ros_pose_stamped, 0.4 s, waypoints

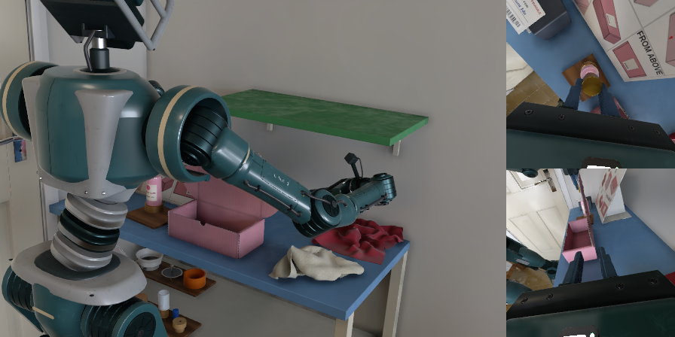R 547 -238 189, 2 94 -33, 100 -2 1, 28. L 531 309 202, 16 14 -98, 64 -77 0, 30. Base. Camera -759 -839 726, 81 49 -31, 53 -85 5
right_pose: {position: {x: 0.5465, y: -0.2379, z: 0.1889}, orientation: {x: -0.579, y: -0.573, z: -0.416, w: 0.404}}
right_gripper: {position: 0.0284}
left_pose: {position: {x: 0.5313, y: 0.3093, z: 0.2018}, orientation: {x: -0.935, y: -0.340, z: -0.098, w: 0.038}}
left_gripper: {position: 0.0303}
base: {forward: 0.0000, left: 0.0000, turn_left: 0.000}

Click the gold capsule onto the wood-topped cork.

right_pose: {position: {x: 0.5469, y: -0.2380, z: 0.1882}, orientation: {x: -0.579, y: -0.573, z: -0.416, w: 0.404}}
left_pose: {position: {x: 0.5314, y: 0.3096, z: 0.1844}, orientation: {x: -0.936, y: -0.337, z: -0.099, w: 0.036}}
left_gripper: {position: 0.0002}
base: {forward: 0.0000, left: -0.0001, turn_left: 0.000}
